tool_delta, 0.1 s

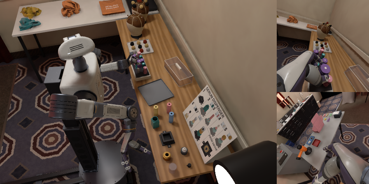R -49 1005 502, 63 51 -58, -77 41 -49, 96, tips 15 -12 123, 21 106 124, 4 106 125, -13 107 122, -28 104 102. L -63 1261 1497, 73 62 28, 36 0 -93, 19, tips 15 -23 124, 16 -70 125, 7 -45 62, -10 -43 56, -22 -42 51. Base. Camera 1439, -4 74 68, 100 5 0

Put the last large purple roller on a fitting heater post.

R500500500 L483484506508500494485t501486497i502514497m500500500r500501500l501501500 B500500500
